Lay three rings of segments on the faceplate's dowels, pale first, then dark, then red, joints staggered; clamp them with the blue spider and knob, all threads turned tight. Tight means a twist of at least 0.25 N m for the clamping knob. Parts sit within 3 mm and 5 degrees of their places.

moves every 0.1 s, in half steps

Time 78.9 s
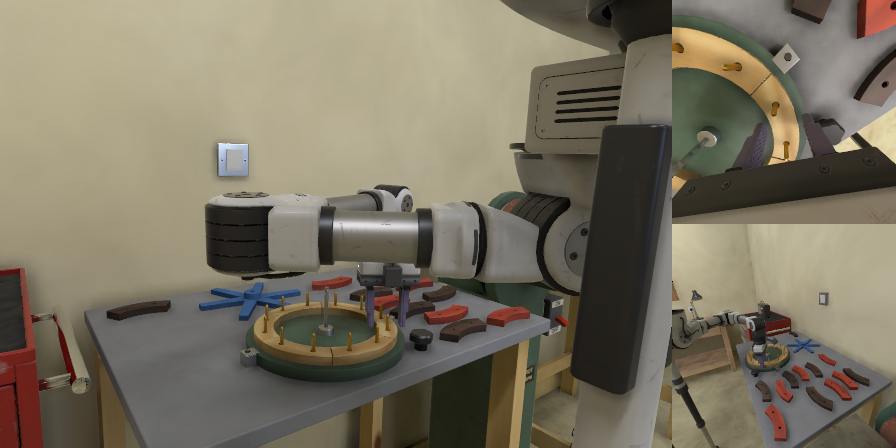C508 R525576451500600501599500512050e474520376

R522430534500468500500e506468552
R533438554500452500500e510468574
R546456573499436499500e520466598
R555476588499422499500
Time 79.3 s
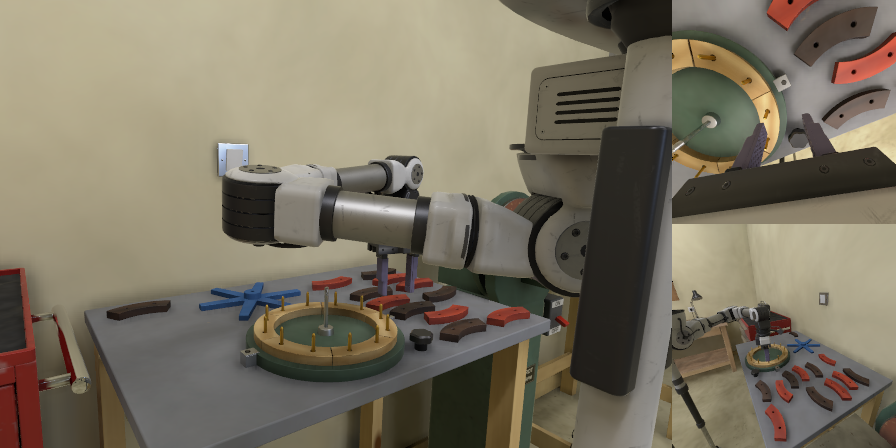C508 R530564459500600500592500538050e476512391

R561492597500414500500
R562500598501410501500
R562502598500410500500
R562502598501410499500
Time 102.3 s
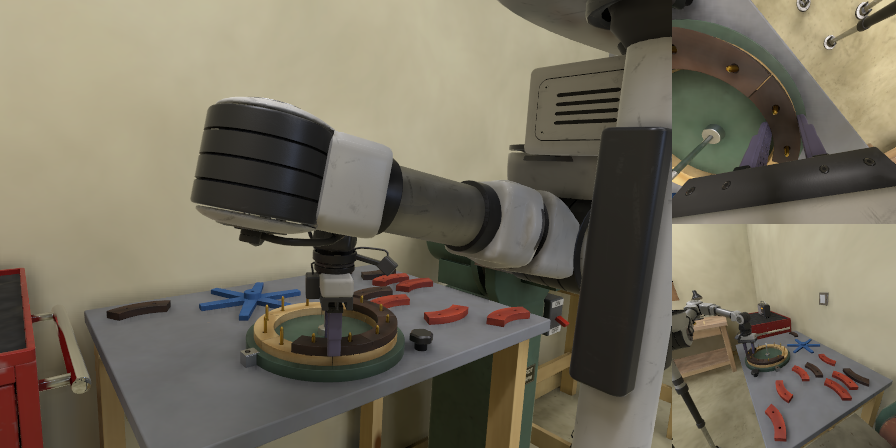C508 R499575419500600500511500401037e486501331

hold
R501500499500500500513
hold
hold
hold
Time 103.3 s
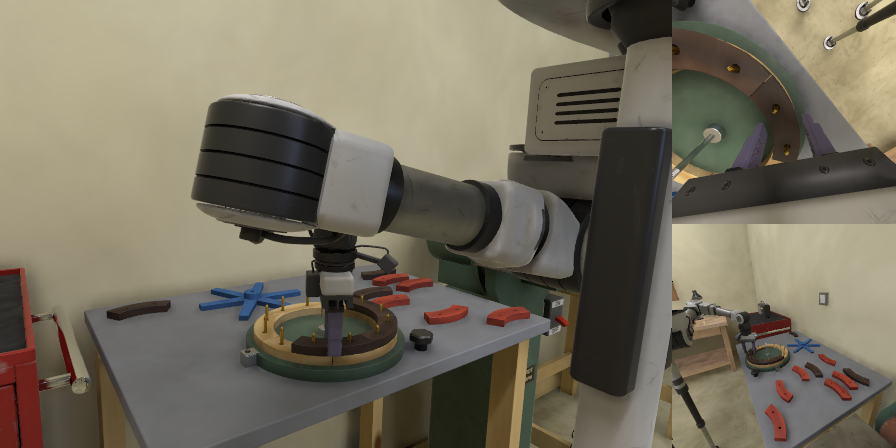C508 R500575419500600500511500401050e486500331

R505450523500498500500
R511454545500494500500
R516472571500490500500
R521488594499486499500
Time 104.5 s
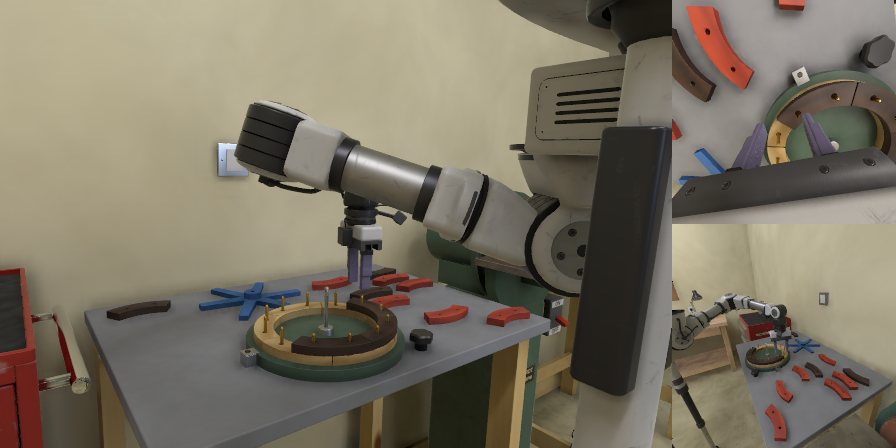C508 R513565478500600499539499408050e481494396

R527500622503482500500
R527502622503484500500
R525508621501484501500
R524520611501484501500
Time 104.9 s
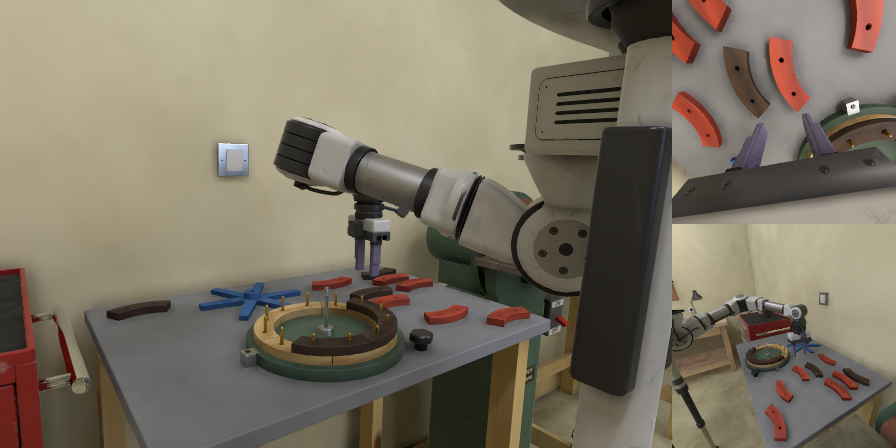C508 R519565501500600499549500413050e491497420

R519536594501486501500
R513542571501490499500
R508536545501494499500
R501524524501496501500
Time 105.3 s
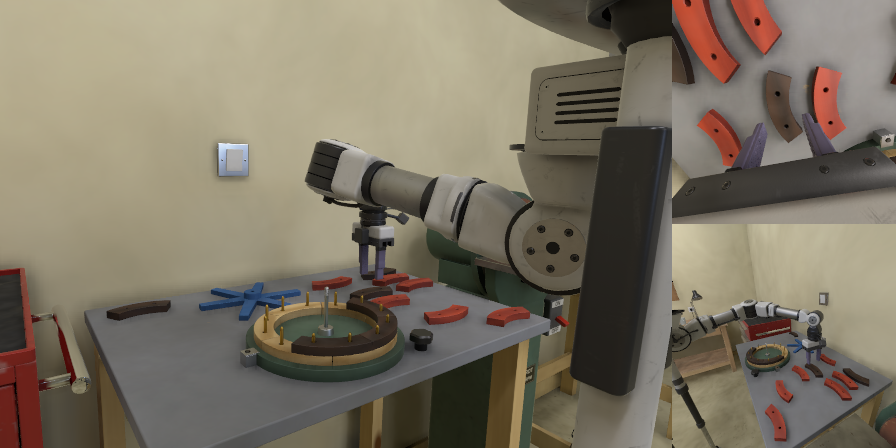C508 R523572520501600499557499418050e500504433

R500510508
hold
hold
hold
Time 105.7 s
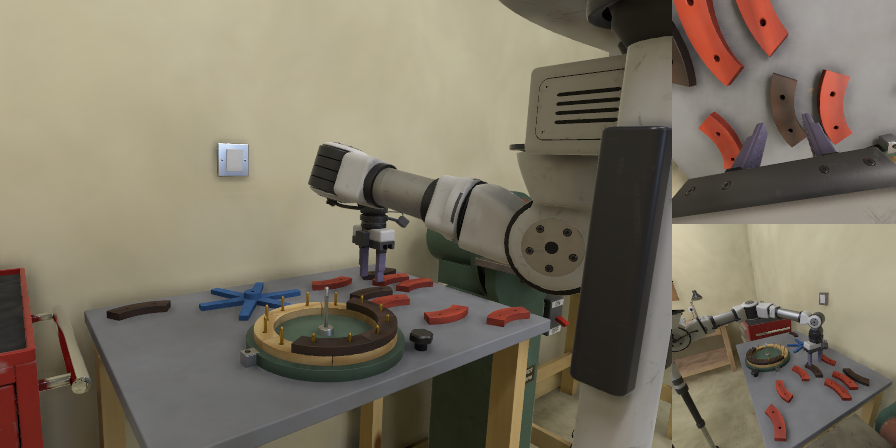C508 R523574521500600500558500418050e501505434

hold
R500512500
R500526500
R500538500
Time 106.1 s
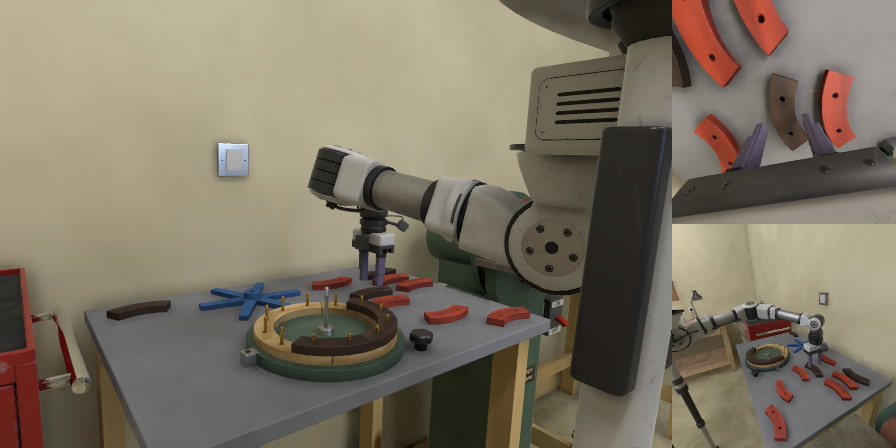C508 R523576521500600500558500418050e501506435

R500542500
R500536500
R500526500
R500512500
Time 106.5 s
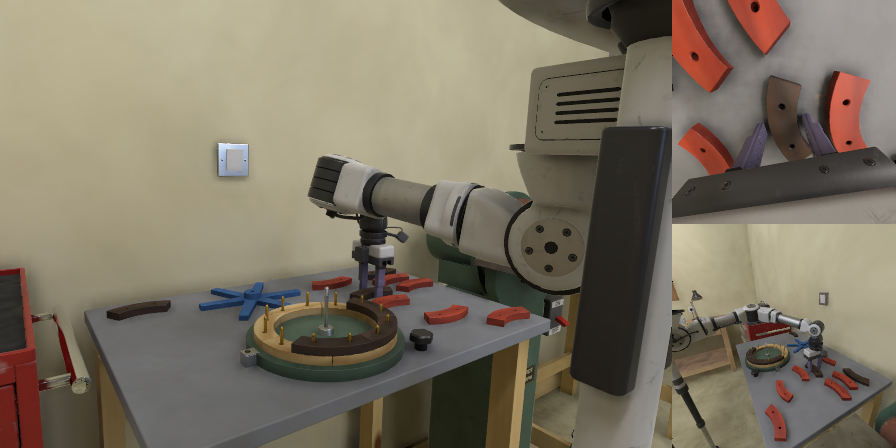C508 R523584521500600500558500418050e501510435

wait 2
R500500500500500500460
R500500500500500500460
R500500500500500500460
hold
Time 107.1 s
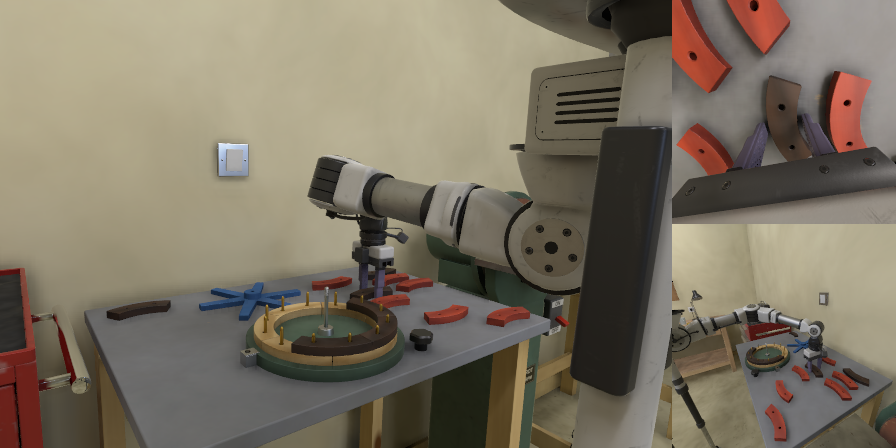C508 R523584521500600500558500418049e501510435

R500500500500500500460
R500500500500500500490
R500498500500500500490
R497488497500500500490
R494472494500502500500
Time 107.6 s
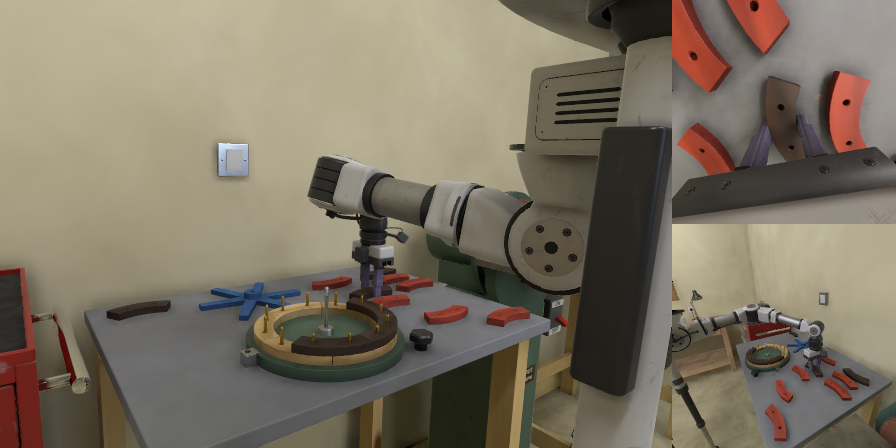C508 R523583521500600500558500418037e501510435

R486446480500508500500
R475426463500512500500
R460424439500518500500
R449434422499526499500e447466417
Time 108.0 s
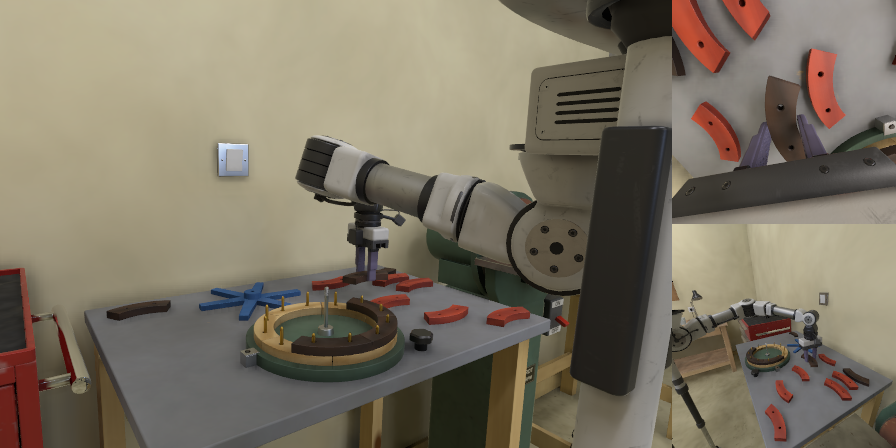C508 R518570513499600500550501414037e495501426

R439458406499530499500
R433480400499532499500
R433494397499534499500
R436498400500532500500
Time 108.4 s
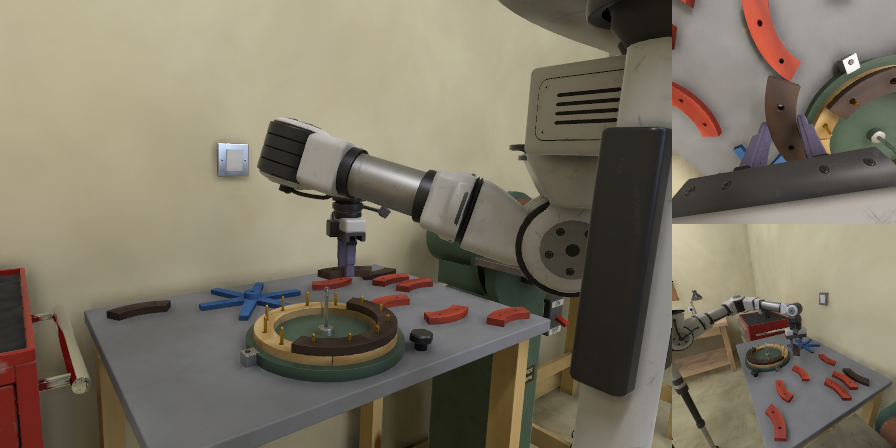C508 R505564493500600500529500404037e483497405

R443500413500528500500
R453500429499522499500
R468500450497516500500
R481500471499510501500
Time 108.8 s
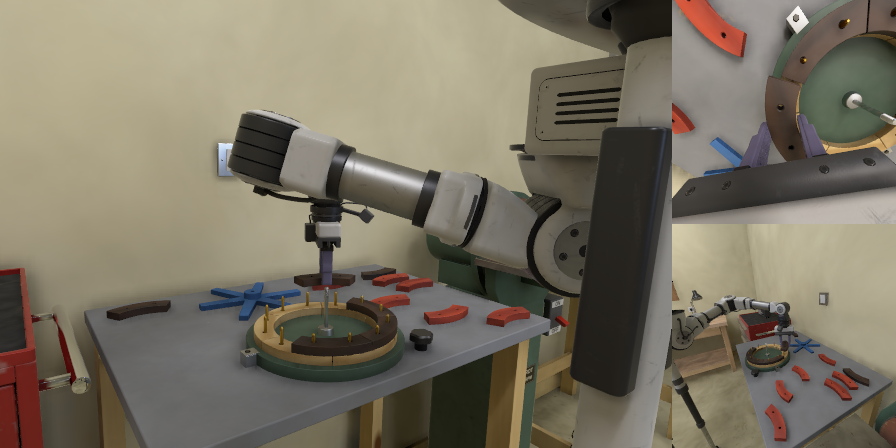C508 R494564477500600500512500401037e478497389

R490500487
hold
hold
hold
R501506501
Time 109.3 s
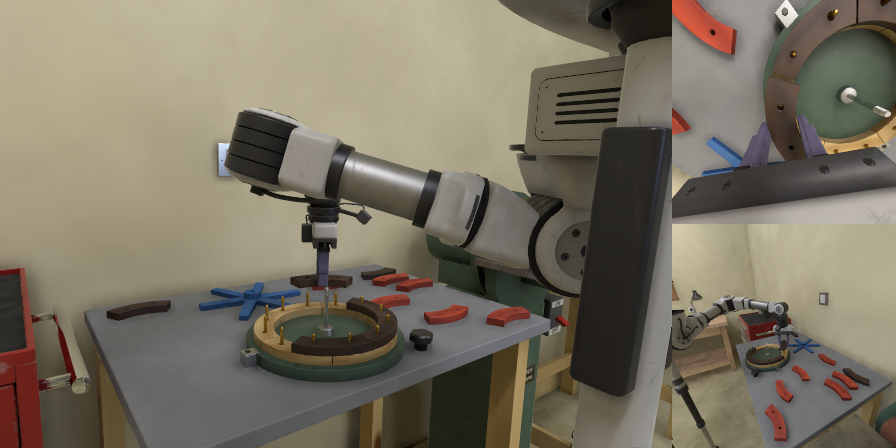C508 R493564475500600500511500401037e478497387

R501512501
R501514501
R501516501
R501518501
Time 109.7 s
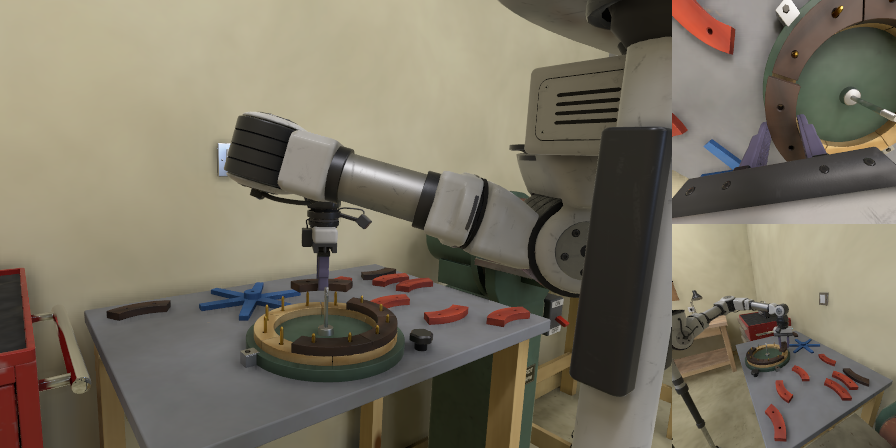C508 R493567476500600500511500401037e478498388

R500522500
R500528500
R500532500
R500528500
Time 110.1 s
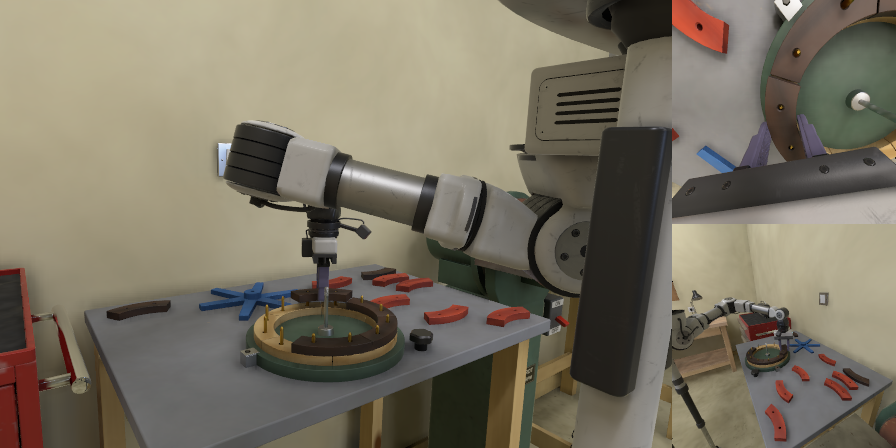C508 R493573476500600500511500401037e477501388

R500522500
R500514500
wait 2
R500502500500500500510
R500502500500500500506
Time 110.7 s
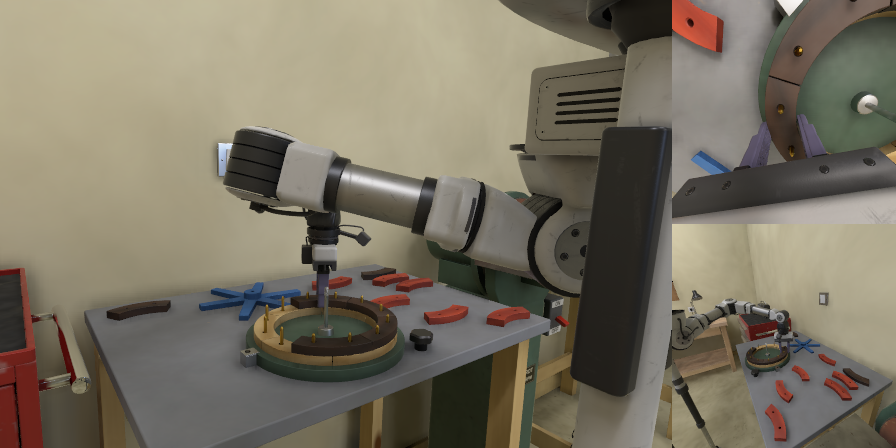C508 R493575476500600499511500401037e477502389

hold
hold
hold
R500500500
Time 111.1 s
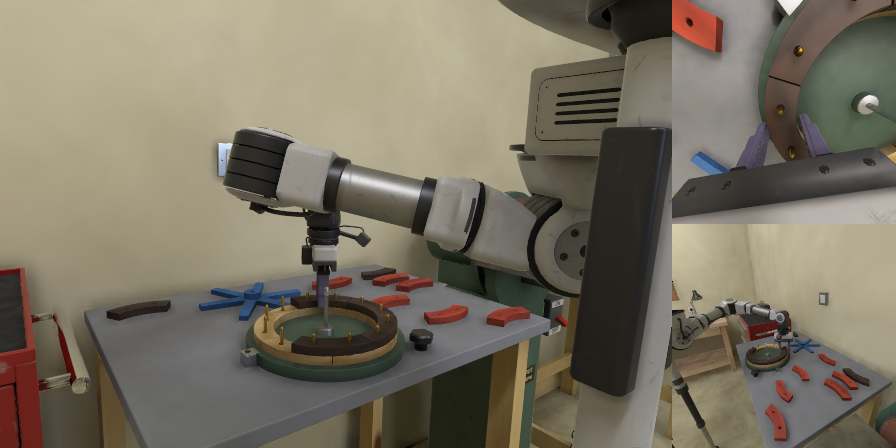C508 R493576476500600500511500401043e477502389

R501494501
R501482501
R506462509500498500500
R514446517500496500500
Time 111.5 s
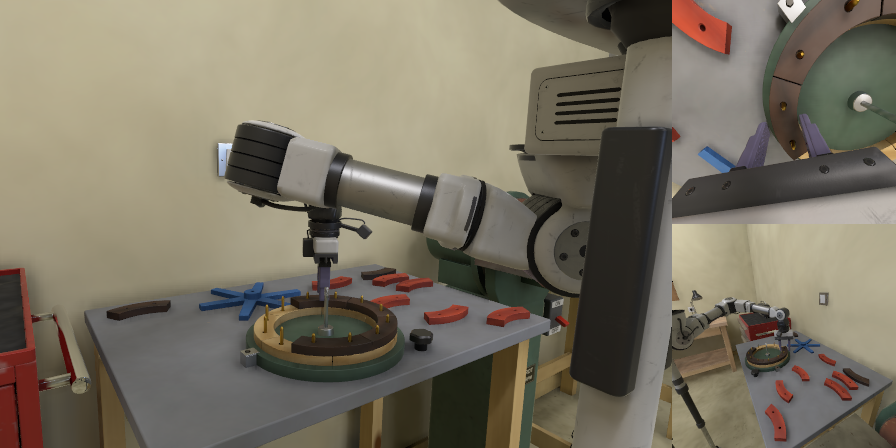C508 R494570477500600500511500401043e478500389

R532446533500492500500
R547462552500486500500e516488554
R564480569500482500500
R577494582500480500500
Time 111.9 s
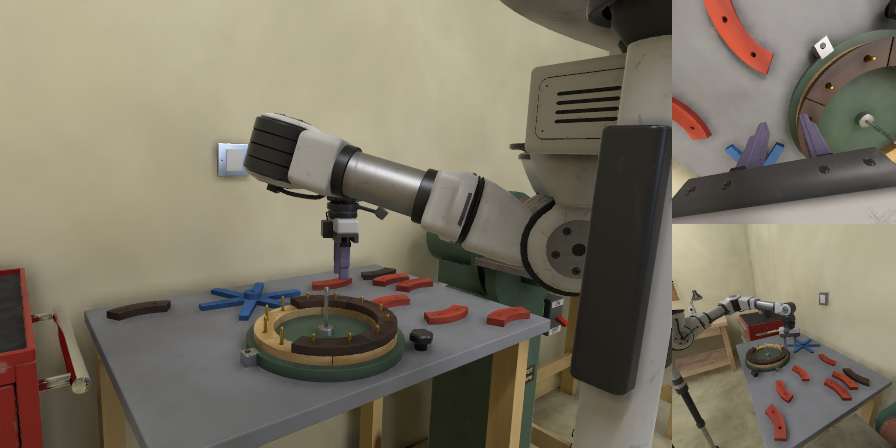C508 R503563486500600500520500402043e481497400

R584500589500478500500
R585500590500478500500
R585500590500478500500
R585502590501478501500
